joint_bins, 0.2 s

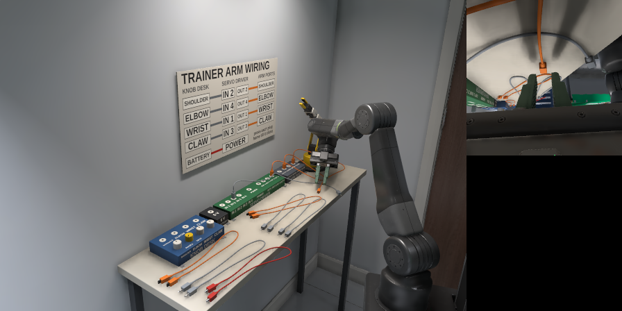R joints 52 39 62 29 113 43, 374 -325 859, 2 70 -71, -100 2 -1, 21. Torso joints 220. Base. Camera 247 1079 1463, 32 -89 -34, -94 -33 -1

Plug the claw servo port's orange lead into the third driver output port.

128 130 126 128 130 128 48 128 128 128 128
